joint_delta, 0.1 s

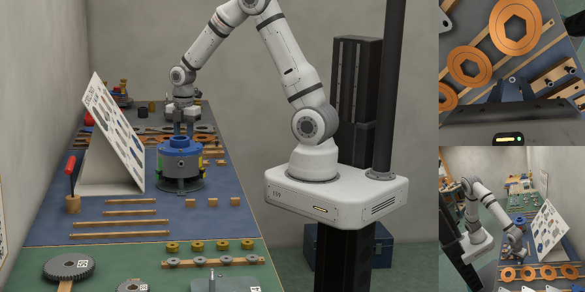R joints 77 24 115 0 41 85, 167 -456 26, 0 1 -100, -31 95 1, 36. Torso joints 439. Base. Camera 1477 1013 611, -68 -67 -29, -71 71 1

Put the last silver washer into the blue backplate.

R500501500500499499490 B500500500
